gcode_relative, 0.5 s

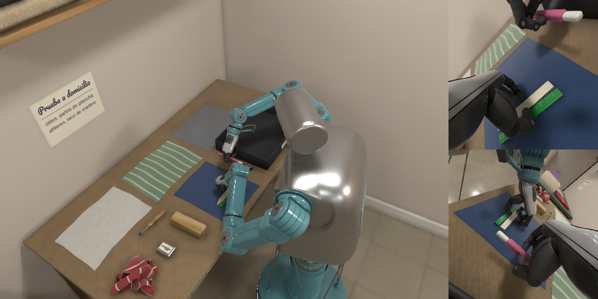R 455 -208 868, 0 0 -100, 20 98 0, 2, tips 18 34 106, 19 57 108, 6 44 65. L 420 -57 806, -10 2 -99, -97 21 10, 11, tips 17 -28 107, 18 -64 109, 6 -45 64. Base. Camera -10 852 2006, 31 -67 -68, -92 -38 -6

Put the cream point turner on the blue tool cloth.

T1 G91 G1 X0.0 Y0.0 Z0.0 A0.0 B0.0 C0.0 S0.0
T2 G91 G1 X0.0 Y0.0 Z0.0 A0.0 B0.0 C0.0 S15.4
T2 M100 (thumb) -0.4 1.6 -0.2
T2 M100 (index) -1.0 -4.8 -0.9
T2 M100 (middle) 0.0 1.1 9.0
